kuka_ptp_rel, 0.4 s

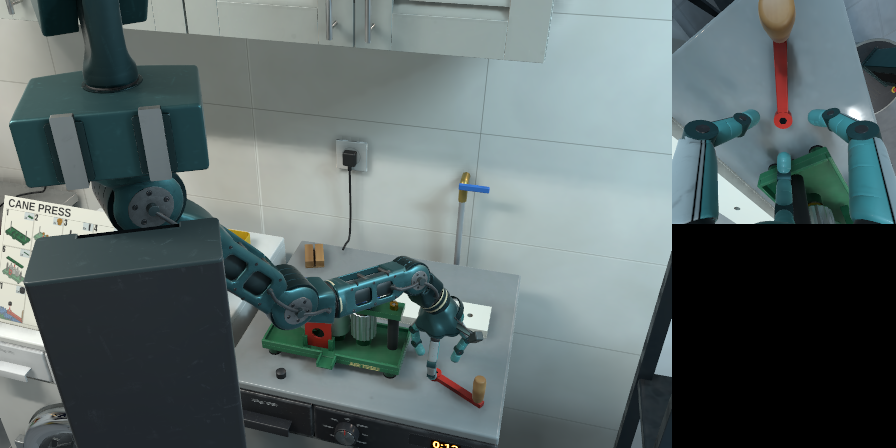R joints 71 32 54 -16 -48 -156, 236 -510 902, 0 0 -100, -2 100 0, 65, tips 0 -41 153, 35 20 153, -36 21 153. Torso joints 828. Base. Camera -782 -109 1929, 83 -16 -54, -20 -98 -2

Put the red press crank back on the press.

PTP_REL {A1 0.16, A2 0.25, A3 -0.70, A4 0.01, A5 0.47, A6 -0.04}
GRIP(65.7)
